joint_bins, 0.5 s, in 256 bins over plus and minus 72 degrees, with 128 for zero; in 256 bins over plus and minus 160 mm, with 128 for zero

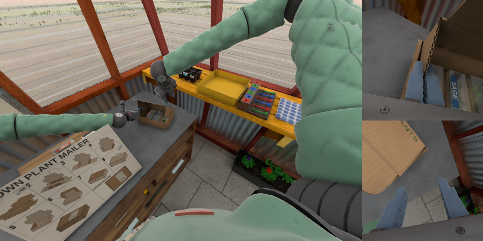R joints 116 28 -124 117 82 -70 56, 718 -77 1043, 30 -17 -94, 48 -83 30, 46. L joints 85 48 -117 111 -16 -35 111, 828 128 903, 80 -47 -37, -48 -88 7, 2. Torso joints 722. Base. Head -13 47. Camera 141 -17 1480, 66 -15 -74, -22 -98 0

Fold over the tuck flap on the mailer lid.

112 120 143 95 167 127 58 131 128 128 128 128 128 128 128 0 128 128 128 128 128 128
